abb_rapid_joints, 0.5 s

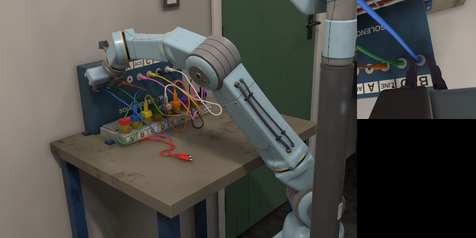R joints -44 32 -51 75 18 46 161, 711 135 160, 71 1 -70, 0 100 1, 22. Torso joints 296. Camera -374 836 504, 69 -64 -34, -70 -72 -5
MoveAbsJ [-44.5,31.7,-51.0,74.5,17.6,46.3,160.8], vmax, fine, tool0;
g_MoveTo 21.6;
Set_torso [295.8];

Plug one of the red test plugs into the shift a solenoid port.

MoveAbsJ [-47.7,25.7,-51.6,75.9,9.4,54.0,152.9], vmax, fine, tool0;
